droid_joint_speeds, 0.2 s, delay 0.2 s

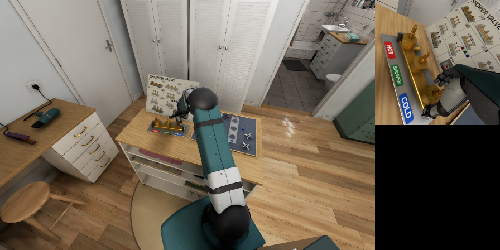R joints 7 50 86 16 -4, 683 -66 59, -13 -2 -99, 99 -7 -13, 61, tips 15 9 124, 24 85 125, 7 85 125. Torso joints 659. Base. Head -21 46. Camera -10 143 774, 66 -25 -71, -37 -93 -1

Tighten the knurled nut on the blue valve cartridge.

[-0.05, 0.07, -0.20, 0.36, -0.59, 0.48, 0.001, 0.016, 0.000, 0.000, -0.012, 0.000, 0.000, -0.009, 0.000, 0.000, 0.000, 0.000, 0.00, 0.00, 0.00]
